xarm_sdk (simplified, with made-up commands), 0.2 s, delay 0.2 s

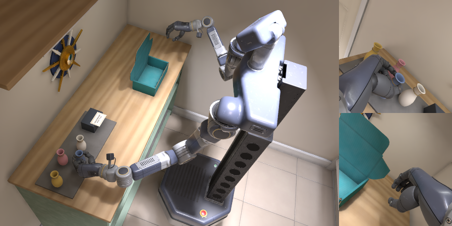R 473 -473 177, 41 9 -91, 89 18 42, 24, tips 15 27 124, 21 66 125, 4 66 126, -12 67 122, -28 69 109. L 603 395 95, 73 -61 -31, -64 -77 0, 12, tips 15 -28 125, 15 -66 126, 6 -44 74, -10 -40 66, -21 -39 60. Base. Camera 192 903 1234, 8 -62 -78, -94 -31 14
right.set_servo_cartesian([473.4, -473.2, 176.6, 155.1, -0.1, 101.6])
right.set_gripper_position(211)
right.move_thumb(14.5, 27.3, 124.4)
right.move_index(21.0, 66.1, 125.2)
right.move_middle(4.1, 66.2, 125.5)
right.move_ring(-12.4, 67.0, 121.7)
right.move_little(-27.7, 69.1, 109.4)
left.set_servo_cartesian([602.6, 394.8, 95.3, 179.7, -71.9, -39.7])
left.set_gripper_position(102)
left.move_thumb(15.1, -28.0, 124.6)
left.move_index(15.2, -65.6, 125.5)
left.move_middle(6.2, -43.5, 74.3)
left.move_ring(-9.9, -40.2, 66.4)
left.move_little(-21.3, -39.0, 59.6)
base.move(0.0, 0.0, 0.0)

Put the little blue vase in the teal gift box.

right.set_servo_cartesian([473.3, -473.0, 176.5, 155.1, -0.1, 101.6])
right.set_gripper_position(212)
right.move_thumb(14.6, 27.0, 124.4)
right.move_index(21.0, 66.3, 125.2)
right.move_middle(4.1, 66.3, 125.7)
right.move_ring(-12.5, 66.9, 121.8)
right.move_little(-27.6, 69.3, 109.1)
left.set_servo_cartesian([602.5, 394.7, 95.9, 179.7, -71.9, -39.7])
left.set_gripper_position(0)
left.move_thumb(15.9, -43.1, 119.9)
left.move_index(16.9, -50.1, 120.9)
left.move_middle(6.3, -43.5, 71.4)
left.move_ring(-9.9, -40.2, 63.4)
left.move_little(-21.3, -39.0, 56.6)
